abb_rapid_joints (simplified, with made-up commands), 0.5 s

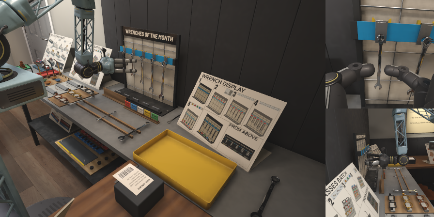R joints -2 56 12 127 18 -93 81, 782 64 1072, 99 -15 -3, -15 -99 0, 18, tips 0 -22 157, 30 122 159, 0 19 160, -30 124 157. Torso joints 653. Camera -171 -827 1437, 75 46 -48, 53 -84 3
MoveAbsJ [-2.1,56.1,11.8,127.0,17.7,-93.5,81.4], v10, fine, tool0;
g_MoveTo 17.8;
Set_thumb [0.0,-22.0,157.4];
Set_index [30.3,122.3,159.2];
Set_middle [0.0,19.2,159.9];
Set_ring [-30.3,124.0,157.5];
Set_torso [652.7];

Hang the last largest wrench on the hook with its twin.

MoveAbsJ [-2.0,54.7,12.0,132.7,18.3,-95.1,83.0], v80, fine, tool0;
g_MoveTo 17.6;
Set_thumb [0.0,-22.4,157.4];
Set_index [30.3,125.1,157.2];
Set_middle [0.0,19.3,159.8];
Set_ring [-30.3,123.8,157.3];
